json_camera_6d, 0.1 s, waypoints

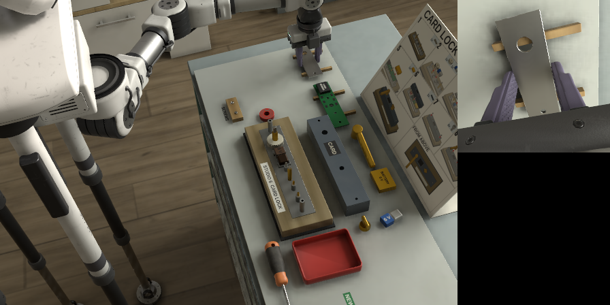R 229 -267 1663, 9 63 77, 97 -24 8, 41. Base. Camera 2013, -10 -63 -77
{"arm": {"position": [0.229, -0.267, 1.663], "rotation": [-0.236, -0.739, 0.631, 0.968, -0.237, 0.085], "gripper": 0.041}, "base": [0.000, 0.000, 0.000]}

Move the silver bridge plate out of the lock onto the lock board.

{"arm": {"position": [0.229, -0.265, 1.664], "rotation": [-0.234, -0.745, 0.625, 0.968, -0.240, 0.076], "gripper": 0.056}, "base": [0.000, 0.000, 0.000]}
